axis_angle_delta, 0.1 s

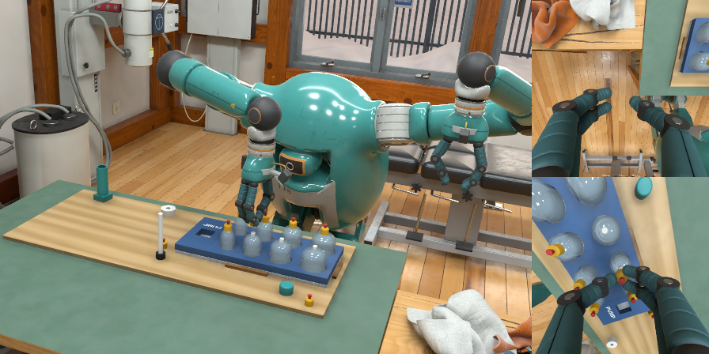R 513 22 121, 5 -1 -100, 97 -26 5, 6, tips 0 -13 145, 12 11 146, -12 10 146. L 372 419 243, 1 0 -100, 0 -100 0, 24, tips 0 21 146, 12 -20 147, -12 -20 147. Base. Camera 1638 483 690, -87 -34 -36, -39 92 6

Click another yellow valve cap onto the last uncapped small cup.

right position: 0.1 -0.1 -1.1; rotation: 0.52 0.85 0.00 0.7; gripper: 0.0; thumb: 0.0 0.9 -0.4; index: 0.0 -0.7 -0.3; middle: 0.0 -0.6 -0.3
left position: 0.0 0.0 0.0; gripper: 2.5; thumb: 0.0 0.0 0.0; index: 0.0 0.0 0.0; middle: 0.0 0.0 0.0
